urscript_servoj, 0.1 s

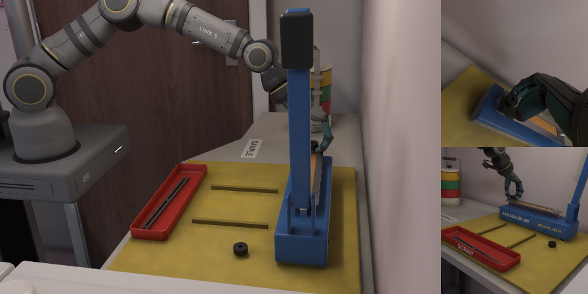R joints -31 51 -35 73 22 29 12, 654 73 112, -2 1 -100, 98 -22 -2, 24, tips 12 22 104, 18 59 105, 3 57 104. Torso joints 523. Base. Camera 716 -824 491, -26 89 -39, 97 25 -7
servoj([-0.5395, 0.8876, -0.6040, 1.2764, 0.3774, 0.5130, 0.2079])
rq_move(180)
set_thumb([0.012, 0.022, 0.104])
set_index([0.018, 0.059, 0.105])
set_middle([0.003, 0.057, 0.104])
set_torso([0.523])
set_base([0.000, 0.000, 0.0000])

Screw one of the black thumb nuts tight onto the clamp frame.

servoj([-0.0811, 0.8258, -0.0636, 1.2282, 0.5203, 0.5421, -0.7296])
rq_move(170)
set_thumb([0.011, 0.021, 0.103])
set_index([0.018, 0.061, 0.105])
set_middle([0.003, 0.059, 0.104])
set_torso([0.524])
set_base([0.000, 0.000, 0.0004])
